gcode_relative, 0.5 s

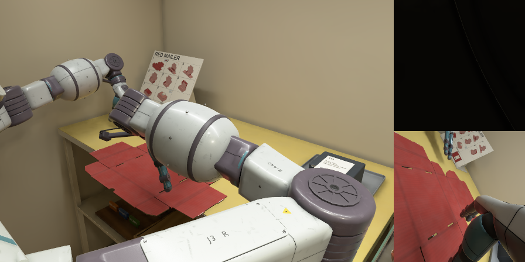R 666 79 917, 19 -28 -94, 87 49 3, 119, tips 21 -14 152, 30 130 153, 6 130 154. L 817 539 880, -13 -3 -99, -15 99 -1, 119, tips 20 35 142, 37 -178 119, 6 -190 126. Base. Camera 142 -510 1377, 66 64 -40, 70 -72 0

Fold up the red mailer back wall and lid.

T1 G91 G1 X-11.5 Y48.5 Z-1.5 A-10.0 B-8.6 C12.6 S119.0
T2 G91 G1 X31.0 Y3.3 Z-3.4 A-2.5 B-1.2 C-5.2 S119.0
